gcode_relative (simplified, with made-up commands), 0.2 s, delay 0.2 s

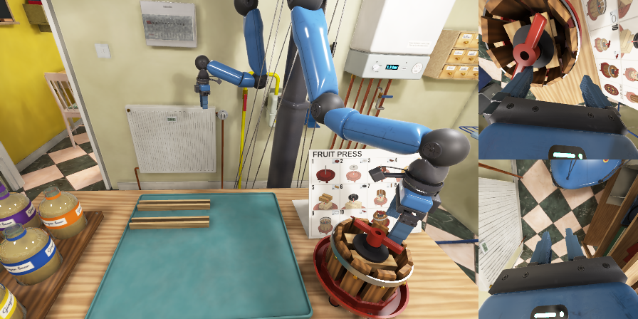R 283 -267 200, 0 0 -100, 0 100 0, 30. L 96 740 199, 1 -1 -100, -81 -58 0, 93. Base. Camera 625 925 617, -37 -76 -53, -91 41 5

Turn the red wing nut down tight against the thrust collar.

T2 G91 G1 X24.2 Y-24.5 Z0.2 A0.0 B-0.2 C3.6 S92.9
